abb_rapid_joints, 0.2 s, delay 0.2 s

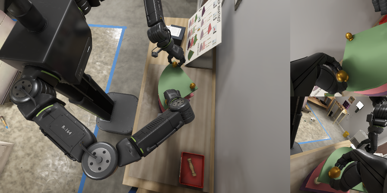R joints 86 35 -99 83 124 -65 -76, 508 -87 263, 1 0 -100, -37 93 0, 30, tips 12 18 104, 20 61 105, 5 61 105, -8 34 54, -18 33 49. L joints 93 45 -109 117 46 -62 79, 515 126 262, -2 0 -100, -99 13 1, 29, tips 13 -20 104, 20 -62 105, 5 -62 105, -8 -34 55, -18 -32 49. Torso joints 924. Base. Camera 491 -308 941, -14 32 -94, 98 17 -8
T_ROB_R: MoveAbsJ [85.9,35.3,-98.9,82.5,124.4,-64.6,-76.1], vmax, fine, tool0;
T_ROB_R: g_MoveTo 30.2;
T_ROB_R: Set_thumb [12.5,18.2,104.1];
T_ROB_R: Set_index [19.8,60.7,105.3];
T_ROB_R: Set_middle [5.2,61.3,105.2];
T_ROB_R: Set_ring [-8.2,33.9,53.9];
T_ROB_R: Set_little [-17.8,32.7,48.9];
T_ROB_L: MoveAbsJ [92.5,45.0,-109.0,116.7,46.4,-62.2,79.4], vmax, fine, tool0;
T_ROB_L: g_MoveTo 28.7;
T_ROB_L: Set_thumb [12.8,-20.4,104.1];
T_ROB_L: Set_index [19.7,-61.9,105.1];
T_ROB_L: Set_middle [5.5,-61.7,104.7];
T_ROB_L: Set_ring [-8.0,-33.6,54.8];
T_ROB_L: Set_little [-17.6,-32.5,49.4];
Set_torso [924.2];
Set_base [0.0,0.0,0.0];

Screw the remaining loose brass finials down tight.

T_ROB_R: MoveAbsJ [85.3,33.0,-97.7,78.9,125.5,-70.4,-83.1], vmax, fine, tool0;
T_ROB_R: g_MoveTo 20.0;
T_ROB_R: Set_thumb [12.5,23.3,104.1];
T_ROB_R: Set_index [19.8,57.6,105.4];
T_ROB_R: Set_middle [5.2,52.9,105.3];
T_ROB_R: Set_ring [-8.3,33.9,55.3];
T_ROB_R: Set_little [-17.6,32.9,50.3];
T_ROB_L: MoveAbsJ [91.6,43.3,-107.9,117.1,44.7,-68.3,87.2], vmax, fine, tool0;
T_ROB_L: g_MoveTo 24.3;
T_ROB_L: Set_thumb [12.6,-18.1,104.2];
T_ROB_L: Set_index [19.7,-54.5,105.2];
T_ROB_L: Set_middle [5.5,-55.2,104.8];
T_ROB_L: Set_ring [-8.0,-33.7,54.9];
T_ROB_L: Set_little [-17.4,-32.5,49.4];
